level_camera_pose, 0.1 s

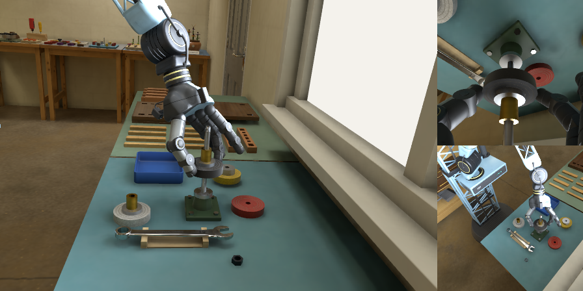R -8 314 757, 38 88 -28, 59 0 81, 73, tips 0 -50 176, 30 100 175, 0 47 178, -30 100 175. Camera 441, 3 34 94, 100 -8 0
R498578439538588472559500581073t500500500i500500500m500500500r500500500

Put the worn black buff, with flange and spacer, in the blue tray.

R498572439538588472559500581058t500516498m500475496r500499500
